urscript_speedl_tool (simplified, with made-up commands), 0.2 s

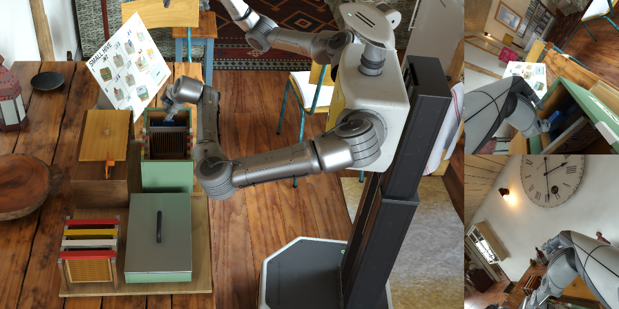R -87 808 1602, 8 37 -93, -97 -18 -15, 104, tips 9 -10 133, 25 112 135, 7 113 135, -11 113 131. L -149 1199 1540, -38 92 3, 7 6 -100, 12, tips 15 -31 134, 16 -71 136, 7 -47 76, -11 -44 71. Base. Camera 1379, 4 67 75, 100 -6 0

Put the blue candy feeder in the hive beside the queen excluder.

right: speedl(in_tool([0.000, 0.000, 0.000, 0.00, 0.00, 0.00]), a=5)
right: rq_move(0)
right: set_thumb([0.000, 0.000, 0.000])
right: set_index([0.000, 0.000, 0.000])
right: set_middle([0.000, 0.000, 0.000])
right: set_ring([0.000, 0.000, 0.000])
left: speedl(in_tool([-0.023, -0.004, -0.046, 0.00, 0.00, 0.00]), a=5)
left: rq_move(228)
left: set_thumb([0.000, 0.000, 0.000])
left: set_index([0.002, 0.006, 0.002])
left: set_middle([0.002, 0.000, 0.005])
left: set_ring([0.000, 0.000, 0.000])
set_base([0.000, 0.000, 0.00])
